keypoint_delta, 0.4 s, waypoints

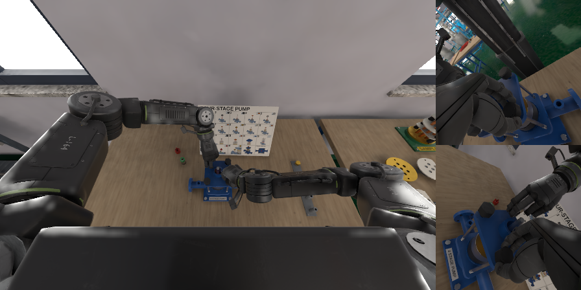R 44 564 189, 0 100 0, -57 0 82, 21, tips 14 22 104, 20 57 105, 5 56 105, -8 35 47, -18 35 43. L -44 564 276, 0 100 -1, -26 1 96, 22, tips 13 -23 104, 21 -56 106, 5 -58 105, -8 -35 47, -18 -35 43. Base. Head 0 57. Camera 1589, 0 84 54, 100 0 0

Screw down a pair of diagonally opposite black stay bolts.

R499499498498501518503501483t500499500i500501500m500501500r500500500l500500500 L500499499497499486504500519t501500500i499500500m500501500r500500500l500500500 B500500500
